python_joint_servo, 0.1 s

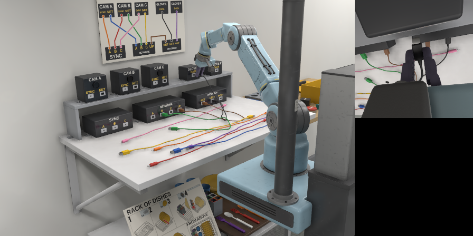R joints 22 49 2 54 -8 64 -43, 750 -235 1045, 41 1 -91, 1 -100 -1, 15. Torso joints 504. Base. Camera -605 1013 1401, 74 -60 -30, -64 -77 -4
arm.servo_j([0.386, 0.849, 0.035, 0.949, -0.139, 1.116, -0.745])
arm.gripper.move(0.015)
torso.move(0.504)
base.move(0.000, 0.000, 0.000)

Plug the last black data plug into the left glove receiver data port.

arm.servo_j([0.385, 0.851, 0.034, 0.945, -0.140, 1.118, -0.746])
arm.gripper.move(0.000)
